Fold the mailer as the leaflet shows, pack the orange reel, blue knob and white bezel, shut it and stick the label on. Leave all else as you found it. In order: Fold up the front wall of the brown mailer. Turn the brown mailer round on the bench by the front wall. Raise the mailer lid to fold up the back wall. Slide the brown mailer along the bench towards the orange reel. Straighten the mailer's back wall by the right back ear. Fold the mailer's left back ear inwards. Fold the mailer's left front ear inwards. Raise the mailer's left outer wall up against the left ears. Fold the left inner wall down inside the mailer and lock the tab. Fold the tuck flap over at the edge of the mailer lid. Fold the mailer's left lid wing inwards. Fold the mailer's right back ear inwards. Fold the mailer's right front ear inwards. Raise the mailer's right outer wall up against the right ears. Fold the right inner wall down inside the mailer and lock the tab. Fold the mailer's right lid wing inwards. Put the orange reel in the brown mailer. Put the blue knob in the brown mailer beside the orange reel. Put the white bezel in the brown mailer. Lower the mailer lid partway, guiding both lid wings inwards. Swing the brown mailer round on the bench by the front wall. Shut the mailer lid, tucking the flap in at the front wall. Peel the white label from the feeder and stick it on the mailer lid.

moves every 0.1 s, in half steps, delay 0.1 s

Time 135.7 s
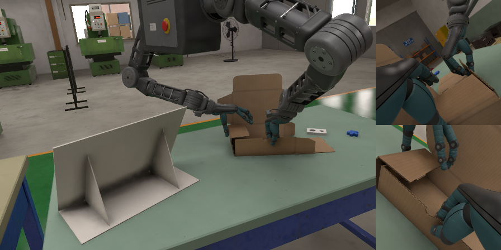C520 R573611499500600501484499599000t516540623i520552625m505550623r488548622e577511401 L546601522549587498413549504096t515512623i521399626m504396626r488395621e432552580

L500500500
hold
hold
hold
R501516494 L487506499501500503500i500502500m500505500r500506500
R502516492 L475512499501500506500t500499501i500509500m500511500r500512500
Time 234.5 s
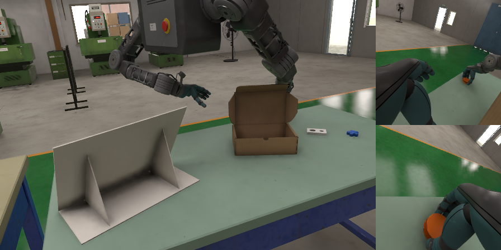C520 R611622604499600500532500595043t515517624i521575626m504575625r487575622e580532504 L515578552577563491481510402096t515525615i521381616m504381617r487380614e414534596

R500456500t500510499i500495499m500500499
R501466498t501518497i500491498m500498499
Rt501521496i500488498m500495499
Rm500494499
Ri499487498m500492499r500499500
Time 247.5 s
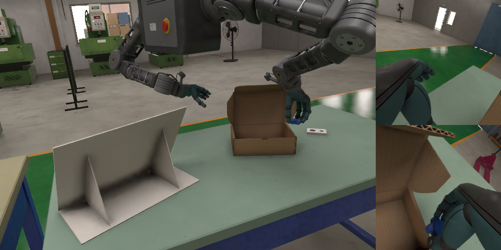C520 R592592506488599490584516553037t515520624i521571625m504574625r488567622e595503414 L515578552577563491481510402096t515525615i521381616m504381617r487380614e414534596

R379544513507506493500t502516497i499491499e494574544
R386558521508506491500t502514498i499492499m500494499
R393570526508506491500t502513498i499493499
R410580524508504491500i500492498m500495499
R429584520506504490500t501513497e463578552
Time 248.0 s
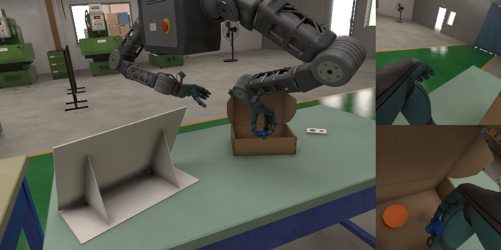C520 R562606511495600497588506548038t516520624i520571626m504574625r488567622e591524425 L515578552577563491481510402096t515525615i521381616m504381617r487380614e414534596

R460576508504502493500e471552539
R486562503502502497500e482528522
R501536498t500514497
R503512499
Rt500513498i500493499
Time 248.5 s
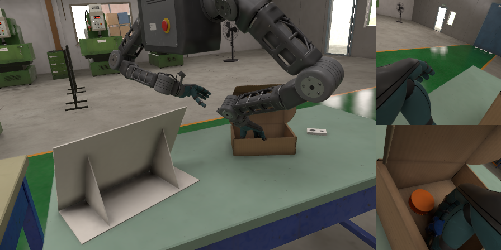C520 R554621513500600500589500546038t515520624i521571625m504574625r488567622e585537434 L515578552577563491481510402096t515525615i521381616m504381617r487380614e414534596

Rt501515497i500492498m501494498
Rt501512498i500494499m500495499
R501502498500500500500t500504500i500498500m500498500
Rt500499500i500501500m500501500r500501500
Rt500497500i500503500m500503500r500504500
Rt500495500i500505500m500505500r500506500
Rt500483500i500519500m500517500r500520500
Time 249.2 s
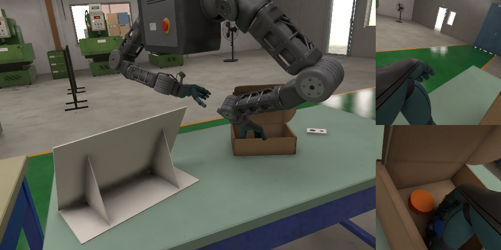C520 R555621513500600500589500546041t515518624i521572625m504575625r488569622e585537434 L515578552577563491481510402096t515525615i521381616m504381617r487380614e414534596

Rt500473499i500529499m500522500r500520501
Rt501474498i500529497m500523499r500517500
R500502500t500492499i500514498m500520498r500511499
Rt500503500i500498500
Rt500506501i500492502m500504499
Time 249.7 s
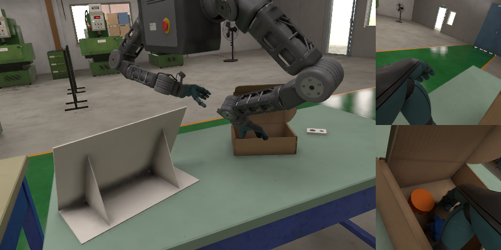C520 R554621513500600500589500546096t515492624i521604624m504605624r488595622e584537434 L515578552577563491481510402096t515525615i521381616m504381617r487380614e414534596

Rm500492501
Rm500490502
Rt500503501i500498501m500503501
Rt500510502i500494501m500504501
Rt499500500i500500499m500495500
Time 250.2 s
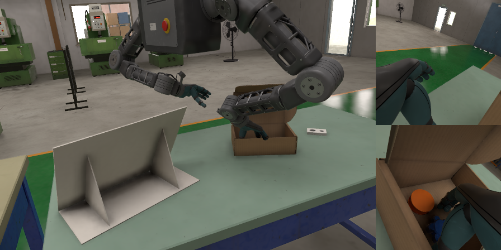C520 R555621513500600500589500546087t515497624i521596626m504601625r488596621e584537434 L515578552577563491481510402096t515525615i521381616m504381617r487380614e414534596

Rt500497499i500502499m500490500
Rm500489500
Ri500501500m500493500
hold
R498498499
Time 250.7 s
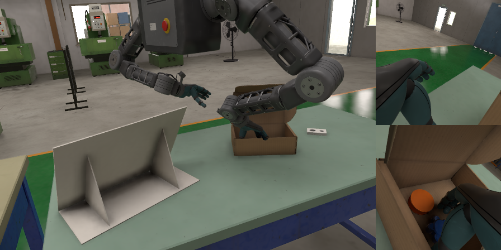C520 R555621513500600500589500546083t515497624i521596625m504594625r488596621e584537434 L515578552577563491481510402096t515525615i521381616m504381617r487380614e414534596

R498490499m500499500
R500476500m500502500
R502452501m500504500
R507430500499498502500
R535416496491494511500e538446476
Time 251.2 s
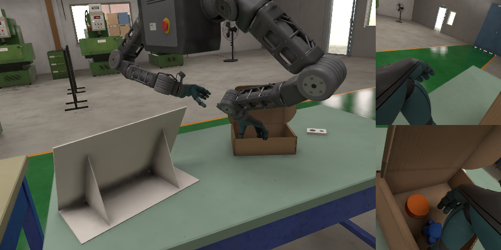C520 R554614513499600500589501546084t515497624i521596625m504595625r488596621e585535432 L515578552577563491481510402096t515525615i521381616m504381617r487380614e414534596

R573412488481490519500e553416467
R599420476475488522500e550398453
R608434466475486522500
R614446464477486521500
R618454472484486518500
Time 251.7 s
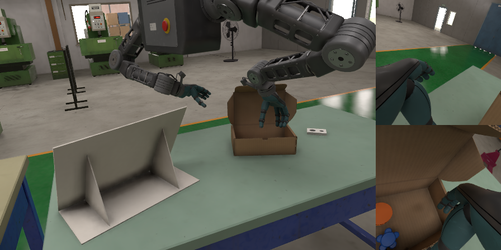C520 R576594506484597481582524553085t515497624i521596625m504596625r488596621e595514422 L515578552577563491481510402096t515525615i521381616m504381617r487380614e414534596

R621464490492482514500
R619472512499476509500
R614480544509470505500
R605488569515466502500e526494535
R596496585518464497500e531502549
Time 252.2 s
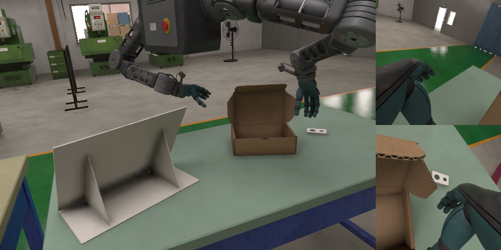C520 R607586510480595475566531568085t515497624i521596625m504596625r488596621e598500417 L515578552577563491481510402096t515525615i521381616m504381617r487380614e414534596

R589502592521466492500e529510556
R581512597524468491500e526518561
R576524598523470489500
R567546593522474488500
R556572581519480488500
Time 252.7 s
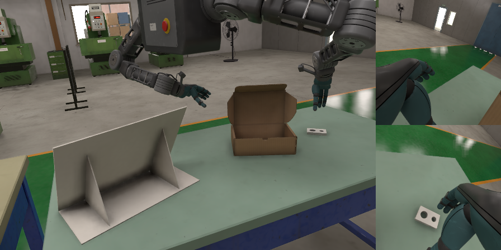C520 R628588533491599489546514588085t515497624i521596625m504596625r488596621e606504433 L515578552577563491481510402096t515525615i521381616m504381617r487380614e414534596

R539594559515486491500
R524600538510490492500
R508568517
R500528504
R499506497
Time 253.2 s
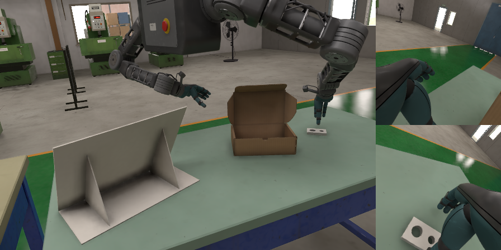C520 R638607548499600499535501594085t515497624i521596625m504596625r488596621e606515449 L515578552577563491481510402096t515525615i521381616m504381617r487380614e414534596

hold
R497506498t500506500i500494500m500495500r500494500
R498528503e498508515
R499552506500502500500t500506500i500494500m500495500r500494500e493520526
R499560506t500505500i500496500m500495500r500496500e491526530
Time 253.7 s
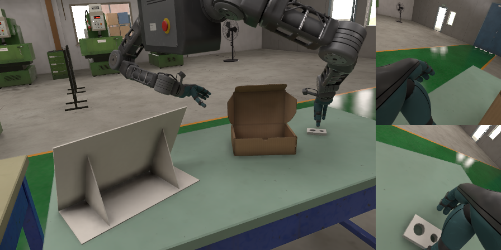C520 R638612548499600499536501593074t515502624i521591625m504592625r488591621e605516451 L515578552577563491481510402096t515525615i521381616m504381617r487380614e414534596

R499554502t500506500i500496500m500498500e490524527
R501540498t500502500i500498500m500497500
R500526500
R500514500
hold
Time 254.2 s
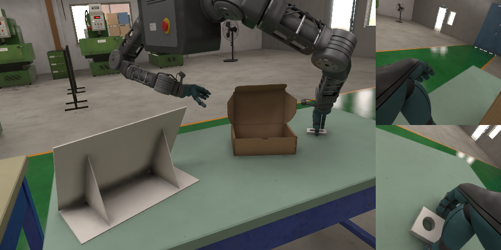C520 R638622549499600500536500593065t515507624i521586625m504586625r488588621e603521457 L515578552577563491481510402096t515525615i521381616m504381617r487380614e414534596

Rm500501501
Ri500502500m500502501
Rt500505500i500494500m500496501r500495500
R498504496
R498502496t500505500m500495500r500495500
R496502495t500505500i500495500m500495500r500495500
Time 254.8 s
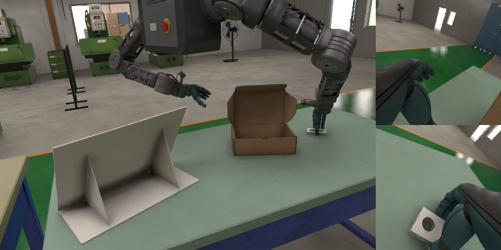C520 R638622549500600501536500593058t515510624i521581625m504584625r488584621e603522457 L515578552577563491481510402096t515525615i521381616m504381617r487380614e414534596

Rt500505500i500495500m500495500r500495500
Rt500504500m500495500r500495500
Rt500504500i500495500m500495500r500495500
Rt500499500i500500501m500495500r500495500
R498500499m500499500r500495500
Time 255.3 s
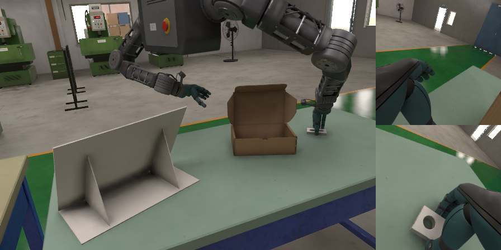C520 R638622548499600500536500593048t516514624i521577625m504577625r488577621e603521456 L515578552577563491481510402096t515525615i521381616m504381617r487380614e414534596

R498496499t500508500i500497500r500500501
R498488499t500517498i500492498m500498499r500498500
R500468500t501522497i500489498m500495499r500497499
R502454501r500495499
R503466499t500521496i499487498m500493499
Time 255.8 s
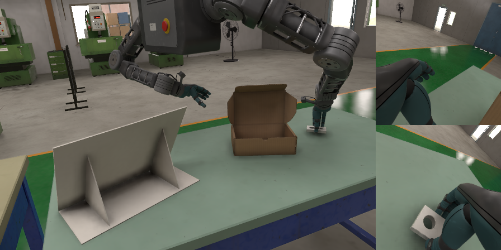C520 R638618548499600500536501593046t516516625i521576625m504576625r487575622e604520455 L515578552577563491481510402096t515525615i521381616m504381617r487380614e414534596

R500488500
hold
Ri500488498
R498492496
R482458475496502507500
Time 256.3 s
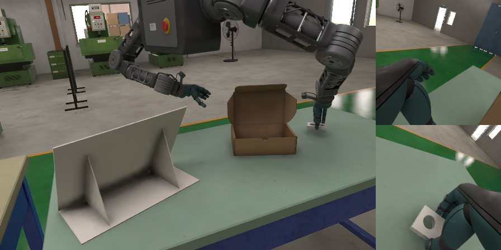C520 R638615548499600499536501593045t516516625i521576625m504576625r487575622e605518453 L515578552577563491481510402096t515525615i521381616m504381617r487380614e414534596

R467418451493506512500
R462398436489508514500e508438418
R455398435487510513500e502436421
R452400437487512513500
R448402435487512510500
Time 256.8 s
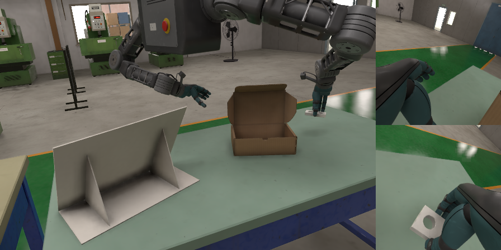C520 R628593535490599492542512590045t516516625i521576625m504576625r487575622e606507437 L515578552577563491481510402096t515525615i521381616m504381617r487380614e414534596

R443406432485514509500
R438410433485516509500
R425428431485518509500
R412450429485520509500
R400484434486522508500
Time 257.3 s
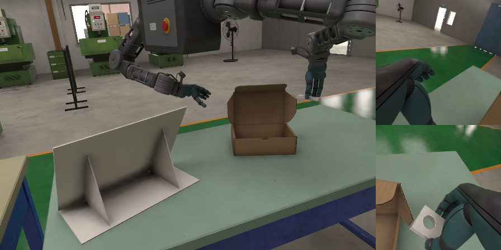C520 R614572518481597483551524582045t516516625i521576625m504576625r487575622e600495418 L515578552577563491481510402096t515525615i521381616m504381617r487380614e414534596

R396518443489524507500t498521496
R402554461497522505500
R413580484503520499500e496526500
R427598512507518493500
R440604533511516486500
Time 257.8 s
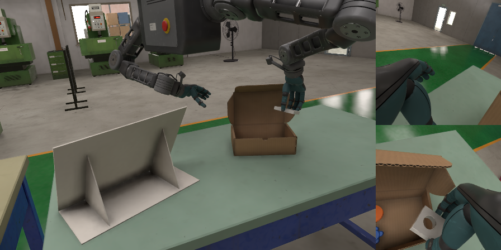C520 R586582506474595483567530568045t515516625i521576625m504576625r487575622e594496410 L515578552577563491481510402096t515525615i521381616m504381617r487380614e414534596

R453608546513516480500
R464608551513516475500
R475606548512516472500
R484600537512514472500e477590561
R494582522508512479500e477564545
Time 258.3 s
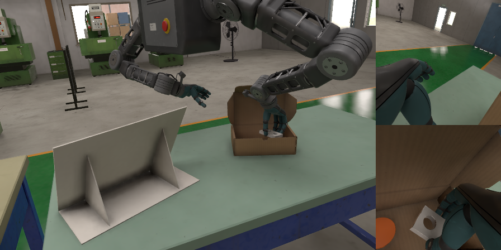C520 R576610518492600496580509559045t515516625i521576625m504576625r487575622e594520426 L515578552577563491481510402096t515525615i521381616m504381617r487380614e414534596

R500562507506508487500e482540526
R503534499
R501512498
hold
hold
Rt500516497i500492499m500495499r501497499 L533510485499496494500t500498502i500507504m500506504r500507504
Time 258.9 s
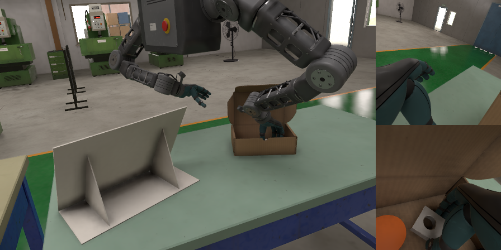C520 R576621520499600500583500556045t515516625i521576625m504576625r487575622e591530432 L515578552577563491481510402096t515525615i521381616m504381617r487380614e414534596

Rt500505500i500497500m500498500r500499500 L564520469499494490500t500489507i500513508m500512507r500514508e536558445
R502490497t500499500i500501500m500501500r500501500 L578518457497494489500t500489507i500512507m500512507r500513507e547564435
R501476498t500497500i500503500m500503500r500503500 L567512459498496492500t500491505i500513505m500512504r500512504e543550442
R502450501t500496500i500505500m500505500r500505500 L539506475t500491503i500513502m500511501r500512501
R504430498499502502500t500494500i500508500m500508500r500509500 Lt500487502i500509501m500512500r500512500
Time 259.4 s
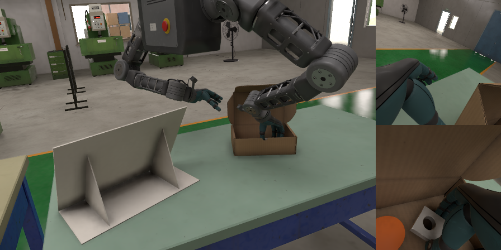C520 R576619520500600500583500556049t515513625i521577626m504577625r487577622e591529432 L529581545582557494486510401096t515515622i521395624m504394625r487395622e422545584

R516422477491500511500t500496500i500506500m500506500r500507500 Li500513500m500513500r500511500
R533426454485498521500t500499500i500503500 Li500512500m500513500r500511500
R557436439481496531500e520406444 Lt500488500i500505500m500505500r500505500
R569452441479494539500e517406449 L501500498t500489500i500504500m500505500r500505500
R579470471485486543500e515426472 Lt500494500i500504500m500502500
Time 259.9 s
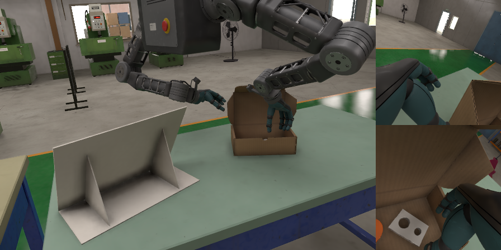C520 R582601512486599491581517556061t515509625i521584626m504584625r487585622e595513421 L531581544582557494486509401072t515500624i521414625m504413625r487412622e423546583

R585482499496478545500 Lt500497500i500503500m500503500
R585484529509472543500 Lt500494500i500503500
R577480554520468540500 Lt500499500i500499500
R566476576529466537500e522522549 Lt500499500
R561474584535466535500 Lt500502500
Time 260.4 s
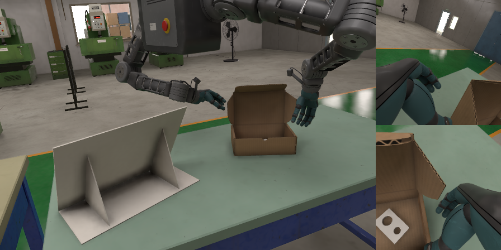C520 R603594513454587483556543571061t515509625i521584626m504585625r487585622e600502421 L531581544582557494486509401058t515489624i521417625m504416625r488415622e423546583

R553476582540466534500 Lt500501500
R548476579546468533500
R534478568550470533500
R518480555551472531500
R488484530550476529500
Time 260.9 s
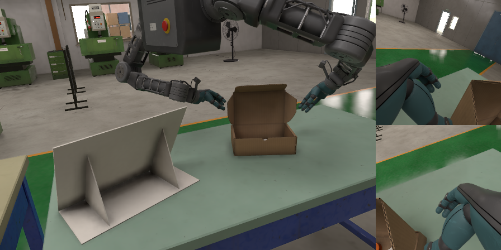C520 R615588533434575495524527593061t515509625i521584626m504585625r487585622e604514439 L531581544582557494486510401060t515491624i521416625m504416625r488415622e423546582

R456490506545478526500
R451496491531484519500
R474498493515492509500
hold
hold
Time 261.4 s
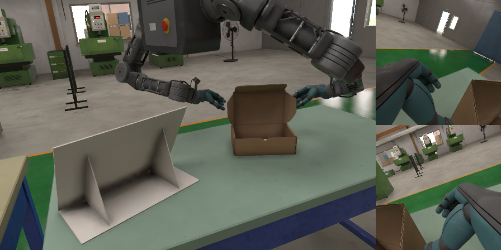C520 R608584538419558506503493600061t515509625i521584626m504585625r487585622e600524445 L531581544582557494486509401060t515491624i521416625m504416625r488415622e423546583

R497500498m500499500r500499500 L504500498t500499500i500501500m500501500r500501500
R481500488501498503500t500511500i500489500m500488500r500488500 L519502484t500488500i500512500m500512500r500512500
R467500477503496507500 L536502468499498497500
R460500473t500511500i500489500m500488500r500488500 L543500465t500489500i500512500m500512500r500512500
R456500480t500511500i500487500m500488500r500487500e493494463 L542500474t500490500i500512500m500512500r500513500
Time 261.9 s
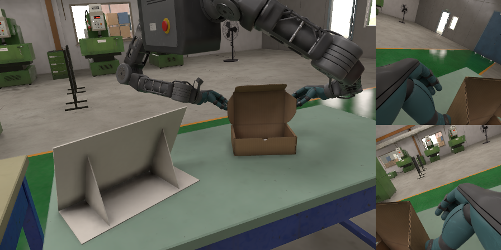C520 R605584536417556506501491600044t515517625i521576626m504575626r487576622e598525442 L535582541582556494486509401043t515482624i521425625m504425625r487424622e426549578

R456502492t500510500i500487500m500488500r500487500e494492468 L541500487t501491500i500512500m500512500r500513500
R457502497503500499500t501512500i500493500m500494500r500494500 L540500492502502501500t501490500i500501500m500505500r500506500
R459504494510494499500t501507499m500495499r500496500 L542504488510506499500t501495500m500505500r500504499
R458508488516488501500t502507499i500500499m500499499 L541508483515512498500t501494499m500499500
R463514484521486501500t502508498i500492498m500497499r500494500 L531512479520514498500i500506499m500501500r500504500
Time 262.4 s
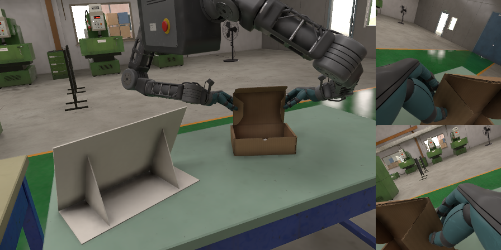C520 R594584532418556506499488599020t513529625i521564626m504563626r487562622e596524435 L545582536582556495485512402020t513470624i521433626m504437625r487438622e433554572

R467516482522484499500t504513496i500488497m500495499 L521512480523514498500t503495498i500509498m500501499
R472516480522484499500t504516495i499486496m500493498 L515514479523516498500t503494498i500508498r500503500
R475518480522484499500t503513496m500496499 L514514481522516499500t503493498i500505499m500502499
R477520481523484500500t502510497i500494498r500498500 L509514482522516499500t502494499i500503500m500502500
R475524480523482500500t502508497i500496499 L505516480523516498500t501494499i500503500
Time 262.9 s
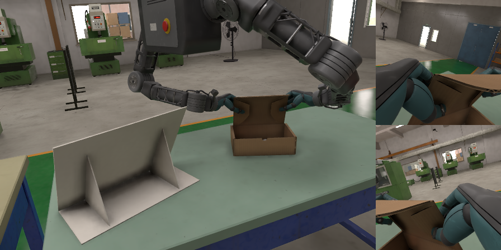C520 R589586528418556507487469594003t514538623i520555623m504556623r487556622e593528435 L551585531583556495473531409010t514465622i521441624m504439624r487442622e439556572

R475528480523482500500t502506498i500498500m500501500 L499520478523516498500t501494498i500504499m500502499r500501500
R475530480522482499500t502505499m500501501 L500520481522516499500t501492498i500505499m500503499r500502500
R477524488514488499500t502505499i500500501 L500516488514510499500t501490497i500505499
Rt502505499m500501501 Lt501488497r500502499
Rt502505499i501503502 Lt502486496i499505499m501502500r500502499
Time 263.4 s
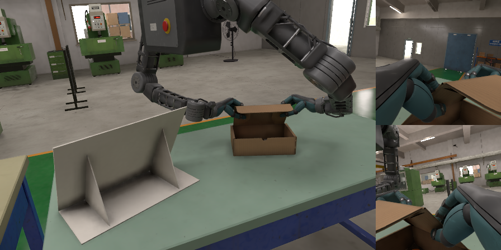C520 R588590523417556507475453585005t514535623i520552622m504557624r487555622e591532438 L552589525583556494463547420007t514465623i521444624m504442624r487444622e442557573

Rt502504499i501504502m500501500 Lt501487496i499504499
R481510505497500501500t501502499 L499500506t501491497i500503499r500501500
R492500509490504501500t500501500i499499499 L493496512492494502500t500497499i500501499m499500499
R501490514483510501500t499499500r500501500 L482492517483488501500t500501500i500499500m499499500r500499500
R509486520478512501500t499497500i499500499m500503500r500504500e513480494 L474488524480484502500t499503500i500497500m499497500r500497500
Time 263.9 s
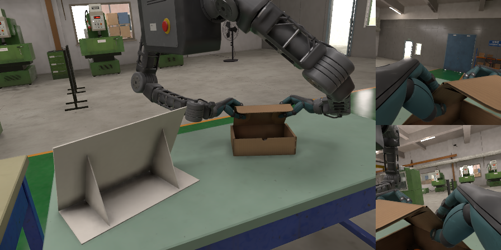C520 R587590523417556506476455586008t515534623i521555624m504558624r487555622e591532438 L551589526583556494464545419007t515465623i521443624m504442624r487444622e442557573

R520486521477514502500t500495500i500502499m500505500r500506500 L467486527479484504500t499506500i500496500m500495500r500496500
R533484523480514502500t500483500i500517501m500514501r500518500 L465484526477486502500t500518500i500483500m500483500r500480500e471488513
R542486519480516502500t500474500i501524501m500518501r500523500 L464484525478486501500t500527500i500477500m500478501r500474500
R545486518478516501500t501475499i501528500m500516501 L464486525481486500500i500477500m500481501
R541486518481512500500t501491500i501513500m500513500r500512499 L464488525483486501500t501509500i500489500
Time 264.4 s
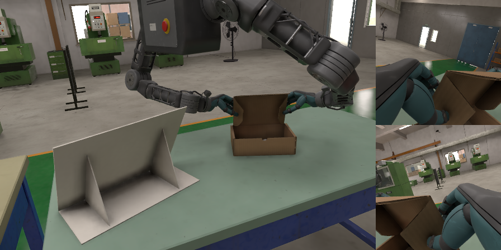C520 R593586529417555506488472595041t514516624i520572625m504571625r487572622e594528437 L544585532583556494475528407043t514483624i521425625m503426625r487425622e435554575

R538492514488508500500t500502500i500503500r500506499 L462492519489492503500t501499500i500498500
R536496506i500497501 L463496510i500502500
R539500498t500504500 L460500504
R540500496i500499500 L460500501t500499500
R527500498t500501500 L473500502
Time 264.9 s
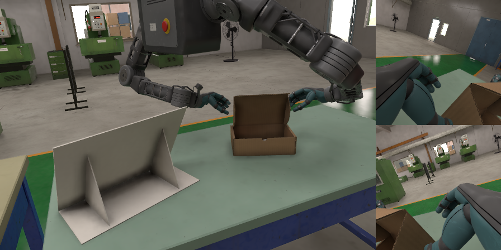C520 R603584531417555506494481598061t515508624i521585626m504584625r487584621e597526442 L534583536582557495480520404061t515491624i521415625m504416625r487415622e427550578

hold
R501502498
L501500498
R499496494500498500500t500494500i500506500m500506500r500506500 L504498505497500501500t500505500i500495500m500494500r500494500
R485478467500494504500t500483500i500517500m500518500r500518500e503482469 L524488541485504512500t500517500i500483500m500482500r500483500
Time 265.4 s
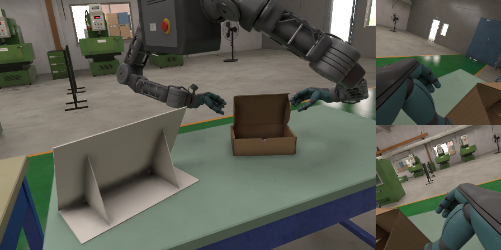C520 R607584531417556506494481598060t515509624i521584625m504584625r487585621e598526444 L530583536582556495480520404061t515491624i521415625m504416625r487415622e425548580

R472458436500488507500t500481499i500520499m500521500r500521500 L548476574473510525500t500519499i500480499m501479500r500480500
R466448418501486510500t500485498 L572464577466514536500t500514499
R461448415499486509500 L588458556467516538500t500506499e538520511
R460450412496486507500 L597456522468516541500
R461454410492484505500 L598456490471518543500
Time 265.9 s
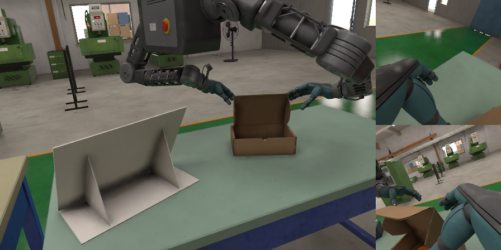C520 R600574515414551498486480597096t515488623i521606624m504606626r487606621e597520429 L544577550566570474471492405096t515511623i521395624m504394625r487394622e428548588

R461462410489484503500 L594454462474524545500e657562439
R461472408487484502500 L585458442477528545500e679544450
R457482406482484498500 L569480430483532546500e671522455
R454494406479484496500r501499501 L551506428492534547500e643506454
R448514412474486493500 L526536434499528539500
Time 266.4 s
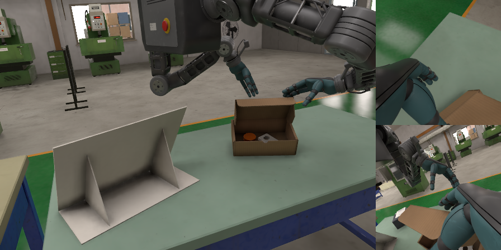C520 R590565492414549483474488596096t515488623i521606624m504607625r487608621e592507412 L564567541532580449463461416096t515512623i521395624m504394625r487394622e468561575

R445534422469490490500 L509560447507520530500r500499500
R437554438467496485500 L497576470516510519500
R437568450469502478500 L496578491522502514500
R434576459472512469500r499500500 L496580510519496512500
R432574470478522463500r498501500 L499580521510496511500e495500511
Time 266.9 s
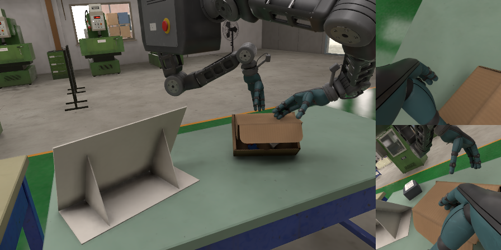C520 R575575470423551462468520593096t515487623i521606624m504607625r489605622e586497402 L568583528496588452461455420096t515512623i521395624m504394625r487393622e482560568

R433560487491530457500r497503499 L498572522490498513500e489502514
R440542506501534456500 L498558518470502514500e485502512
R464520509504524470500r498505498 L499544506457504516500e494500522
Rr498506498 L500532500457502516500e504498535
R501502506r498506498 L502516501473500509500e507498528
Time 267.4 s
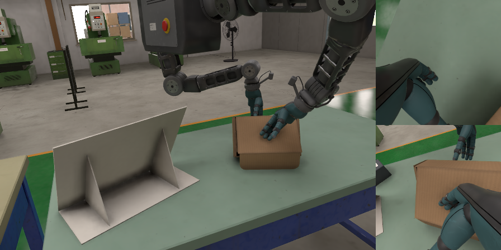C520 R560589467435572474499533594096t515487623i521606624m504607625r488604622e579483395 L567600531485579440468439428096t515512623i521395624m504394625r487393622e480560572

Rr498506498 L500504500489500503500
L499500497
Rr499505499
R503502502 L501496503t500504498i500493496m500493496r500493496
L500482507t500512494i500487493m500489493r500487492e509496520
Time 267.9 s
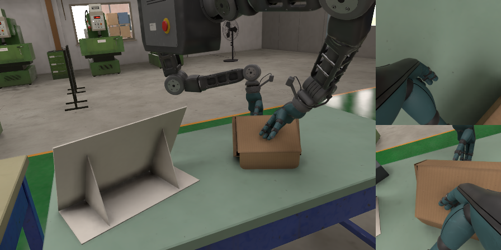C520 R560589467436573475500533595096t515487623i521606624m504607625r487607621e579483394 L567601530482570431470429436096t515512623i521395624m504394625r487393622e481560575

L502468513t501513493i500488493m500489493e515492537
Rr498503499 L501460517t499509494e518490544
L498460511e519490542
L490462489t500501499e518490539
L480464467499498502500e518490532
